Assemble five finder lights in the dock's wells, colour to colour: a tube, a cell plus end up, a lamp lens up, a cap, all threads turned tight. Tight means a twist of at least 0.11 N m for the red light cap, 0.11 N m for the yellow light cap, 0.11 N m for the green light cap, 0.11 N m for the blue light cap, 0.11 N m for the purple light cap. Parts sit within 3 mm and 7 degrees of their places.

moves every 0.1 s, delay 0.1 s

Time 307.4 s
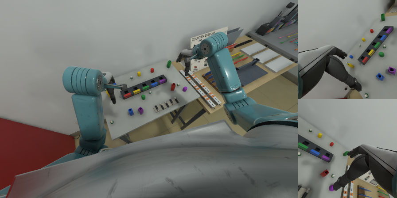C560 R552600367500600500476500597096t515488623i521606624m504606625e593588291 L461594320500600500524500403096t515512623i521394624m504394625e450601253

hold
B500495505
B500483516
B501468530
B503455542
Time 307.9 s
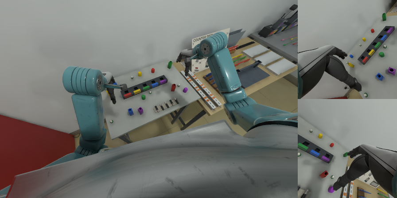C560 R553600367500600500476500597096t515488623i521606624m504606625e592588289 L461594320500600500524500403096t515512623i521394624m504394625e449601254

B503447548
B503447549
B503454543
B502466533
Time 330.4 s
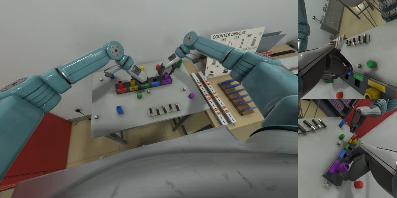C560 R531616368497600503403497475044t515517624i521576625m504576625e589556316 L494607342508595529410494544000t515460624i517449626m507457573e422556289

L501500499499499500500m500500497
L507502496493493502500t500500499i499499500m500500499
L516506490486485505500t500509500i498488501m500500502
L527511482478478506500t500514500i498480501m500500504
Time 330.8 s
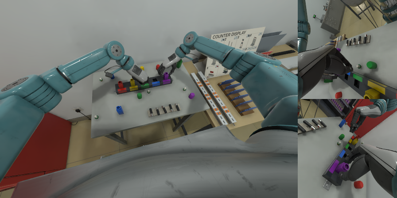C560 R531616368497600503403497475044t515517624i521576625m504576625e589556316 L495607340504597523408495538000t515462625i517449625m507457570e425555290

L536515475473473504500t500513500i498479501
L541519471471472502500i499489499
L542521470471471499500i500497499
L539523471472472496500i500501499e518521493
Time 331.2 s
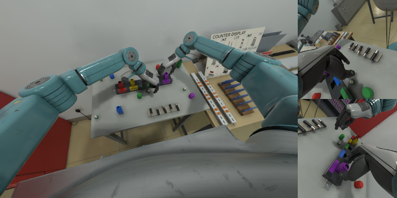C560 R531616368497600503403497475044t515517624i521576625m504576625e589556316 L510614328497599484400498502017t515475624i515430627m507457574e437560291

L534523474474474494500
L523520482479478494500
L513516489485484495500
L504509496492492497500
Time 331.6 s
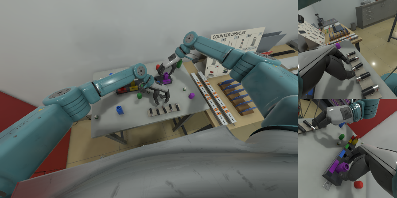C560 R531616368496600503403497475044t515517624i521576625m504576625e589556316 L523623317517586452406500466017t515476624i515431626m507457574e441569287

hold
hold
L500500500
hold
L500504500t500495500i500506500
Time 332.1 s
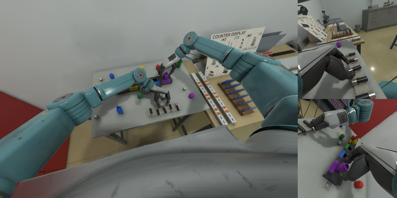C560 R531616368496600503403497475044t515517624i521576625m504576625e589556316 L524624317519585450407500464017t515476624i515431626m507457574e441570286

L500510500501499500500
L500513500t500495500i500507500
L499512500t500495500i501507500
L500508500t500496500i501507500
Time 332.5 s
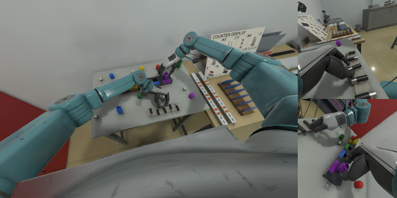C560 R531616368496600503403497475044t515517624i521576625m504576625e589556316 L524628317519585451407500463008t515471624i515438626m507457574e442572285

L500504500t500496500i501507500
Lt499495500i500502500
Lt499494500i500501499
Lt499493500
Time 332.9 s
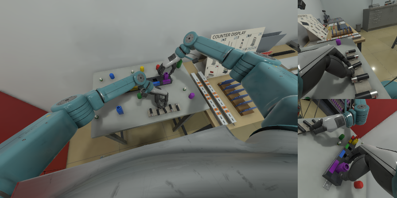C560 R531616368496600503403497475044t515517624i521576625m504576625e589556316 L524629317519585451407500463004t516468625i516442627m507457574e442572285

Lt499495498i501508498
Lt499490496i502515496m500500498
Lt500484494i503520493m500500497
Lt500482494i503520493m500500497
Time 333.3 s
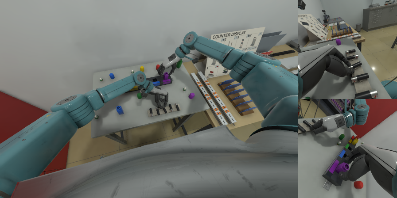C560 R531616368496600503403497475044t515517624i521576625m504576625e589556316 L524629317519585451407500463001t517467625i516444626m507457572e442572285

Lm500500497
Lm500500497
Lm500500497
hold
L499501499m500500497
L496493501
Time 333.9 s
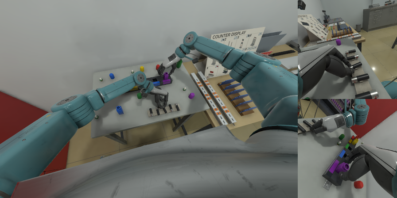C560 R531616368496600503403497475044t515517624i521576625m504576625e589556316 L524629317520585451407500463001t516467625i516444626m507457567e442572285

L491483506m500500497
L480474517t501484495i503515494m500500497e485483509
L469471526501501500500t501489497i502510496e484478511
L462472531505505502500t501491497i502509497m500499498e488475511
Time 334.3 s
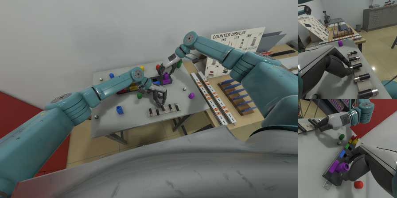C560 R531616368496600503403497475044t515517624i521576625m504576625e589556316 L518621322519585452407500463001t515467625i516444626m507456564e437566288

L461473531511511504500i501509497
L463475529520518505500m500499500
L465478527527524506500t501490497i501511496
L467481524530527505500t502491498i502510497
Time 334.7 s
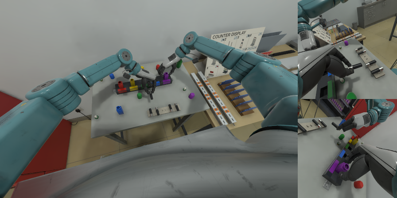C560 R531616368496600503403497475044t515517624i521576625m504576625e589556316 L502611335507595469402501482002t515467625i516444626m507455563e433557292

R500498500 L470484521531528502500
R499488498 L472487518532528498500e472492496
R495478495 L472489517532528495500i501509497
R480478483 L473491515531528492500t501490497i501510496
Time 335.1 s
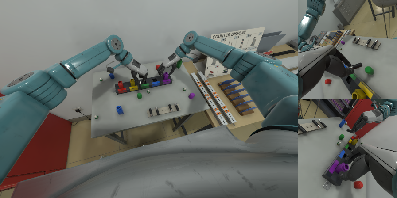C560 R530612367497600503403497475044t515517624i521576625m504576625e591555316 L487604347504598519404499527003t516467625i516444626m507455563e422553290

R465483470499500499500 L474494514529528489500i501509497
R457488462 L476497513528528487500
R455492461e496498503 L479500512526527485500
R454495460499500500500 L485503509521522486500
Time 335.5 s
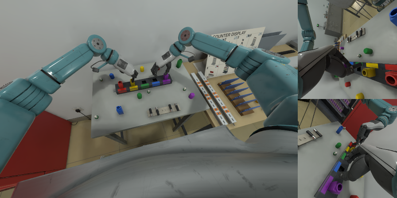C560 R516606355498600502403498475044t515517624i521576625m504576625e592554316 L480602353530583546419498558002t516467625i516443626m507455563e414559285

R454496460 L491504505514516489500
R454497460499499500500 L497503502508509494500
R455498460
R455499460499500500500
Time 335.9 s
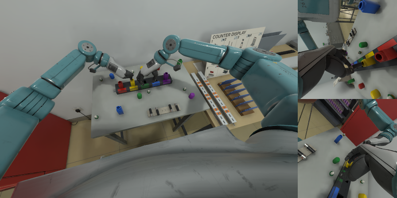C560 R497605339498600502403499475044t515517624i521576625m504576625e584555319 L477602355551569552431496573002t516467625i516443626m507455563e415562284

R455500460499500499500e469501508
R454502461e464501507
R454504461e462504505
R456508461
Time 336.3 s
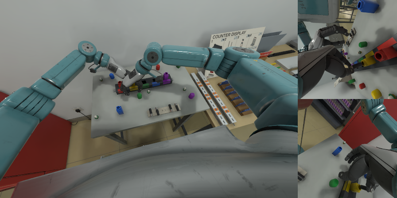C560 R478605322500600501403500475044t515517624i521576625m504576625e569556321 L477602355550569552431496572002t516467625i516443626m507455563e415562284

R459512464
R470515474499500500500
R482515484
R493510493500500500500
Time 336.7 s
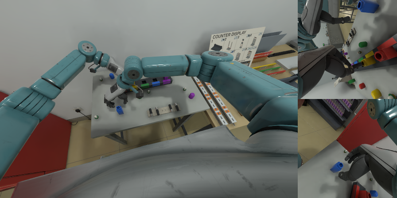C560 R463610309500600500403500475044t515517624i521576625m504576625e557560320 L477602355550569552431496572002t516467625i516443626m507455563e415562284

hold
hold
hold
R501511501500502500500t500505500i500496500m500495500 L500502500498500498500
